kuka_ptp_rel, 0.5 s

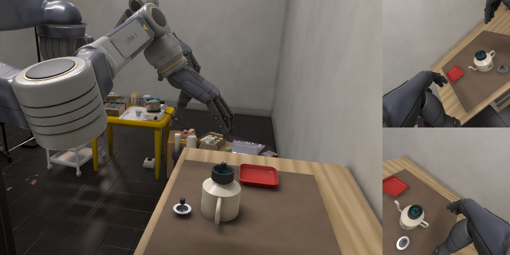R joints 15 94 -75 97 59 -94 77, 498 11 1128, 0 5 -100, 100 0 0, 96, tips 15 -12 123, 21 106 124, 4 106 125, -13 107 122, -28 104 102. L joints 84 80 -50 121 85 -96 25, 382 314 1161, 0 0 -100, -99 11 0, 86, tips 15 4 124, 24 -98 125, 6 -97 125, -10 -40 66, -21 -39 60. Torso joints 628. Base. Camera 579 -669 1388, -14 92 -36, 99 16 5

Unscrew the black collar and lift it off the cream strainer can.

R: PTP_REL {A1 13.27, A2 -14.96, A3 -0.79, A4 4.56, A5 -6.05, A6 18.86, A7 -1.82}
L: PTP_REL {A1 -13.87, A2 -4.79, A3 -6.11, A4 -11.79, A5 4.85, A6 6.53, A7 -29.76}
L: GRIP(71.3)
L: SET_thumb({thumb_x 0.0, thumb_y -9.9, thumb_z 1.1})
L: SET_index({index_x -0.6, index_y 6.0, index_z 0.7})
L: SET_middle({middle_x -0.1, middle_y 3.5, middle_z 0.0})
L: SET_ring({ring_x 0.0, ring_y -0.4, ring_z -1.2})
L: SET_little({little_x 0.7, little_y 0.1, little_z -1.7})
